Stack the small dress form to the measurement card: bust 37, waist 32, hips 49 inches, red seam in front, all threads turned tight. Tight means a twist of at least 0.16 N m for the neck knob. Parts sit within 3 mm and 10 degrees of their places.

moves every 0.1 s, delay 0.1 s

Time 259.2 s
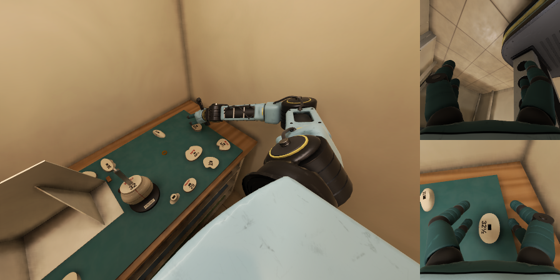C552 R479636402450561561578502562066t519459632i519541631m481542631r481458631e569573334 L475745155538590480507519598112t519566631i519434631m481434631r481566631e451620173 E454550

hold
hold
R500507497e497501501
R499516496 Le500500500
R499525496
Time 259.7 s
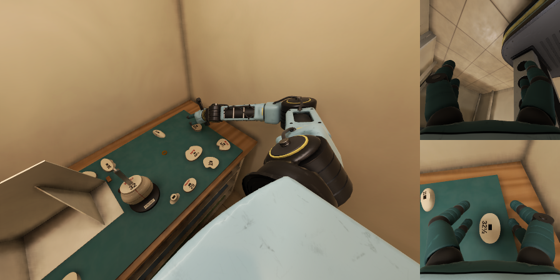C552 R479637402450561561578502562066t519459632i519541631m481542631r481458631e569574335 L475746155538590480507519598112t519566631i519434631m481434631r481566631e451620173 E454550

R499529497
R500527498e493521495
R500523498t500505500i500494500m500494500r500506500e495519494
R501515498499501500500t500511500i500488500m500488500r500512500e497515495
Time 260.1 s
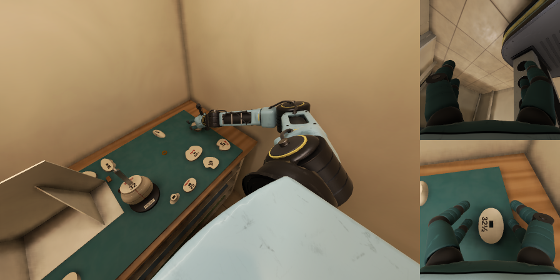C552 R479646401450561561578502563066t519459632i519541631m481541631r481458631e566580333 L475745155538590480507519598112t519566631i519434631m481434631r481566631e451620173 E454550

R501509499t500511500m500488500r500512500e498510496
Rt500512500i500488500m500488500r500512500
Rt500513500i500488500m500500499r500500499
Rt500513500i500487500r500499500
